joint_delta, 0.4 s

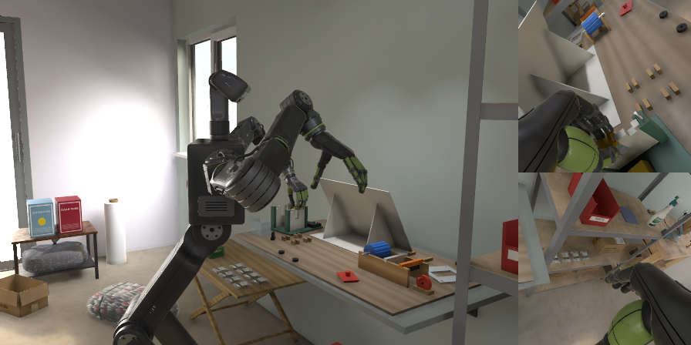R joints 100 80 -53 135 -92 111 -112, 327 -328 387, 0 0 -100, 94 -34 0, 96, tips 15 -12 123, 21 106 124, 4 106 125, -13 107 122, -28 104 102. L joints -34 115 -27 65 10 65 56, 343 593 133, 3 0 -100, -56 83 -2, 14, tips 15 -32 125, 21 -62 126, 4 -60 126, -12 -56 122, -28 -57 109. Torso joints 423. Base. Camera 84 -1394 571, 4 99 -14, 100 -4 0

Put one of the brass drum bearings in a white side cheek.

R500499500500500500500500t500500500i500500500r500500500 L370494602415496577529486t499497499i500502500m500502499r500500500l500500500 B500500500
